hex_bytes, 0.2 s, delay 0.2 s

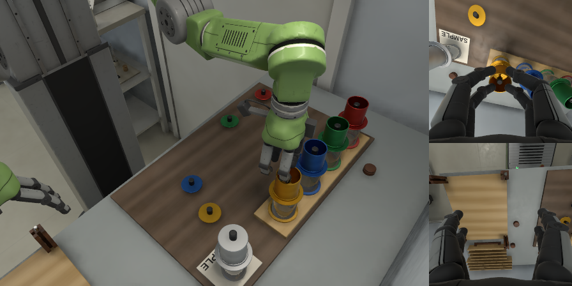R -349 488 276, 0 100 0, 70 0 72, 126, tips 18 -74 147, 18 74 147, -18 74 147, -18 -74 147. L 104 526 426, 0 100 0, 47 0 88, 16, tips 18 16 147, 18 -16 147, -18 -16 147, -18 16 147. Base. Camera 702, -4 73 68, 100 5 0

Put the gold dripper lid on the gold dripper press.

8048017FE8008008000008008008008008008008008008008008008009917358E9800800800D4C8008008008008008008007F47FF800800800800800800
